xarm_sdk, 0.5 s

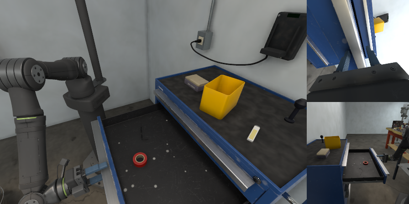R 414 431 64, -72 70 0, 0 0 100, 50. Camera 638 704 594, -77 -27 -58, -33 95 -1
arm.set_servo_cartesian([414.0, 431.0, 63.6, 89.9, 0.0, -134.4])
arm.set_gripper_position(386)

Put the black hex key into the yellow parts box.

arm.set_servo_cartesian([444.2, 402.9, 69.1, 91.0, 0.7, -134.2])
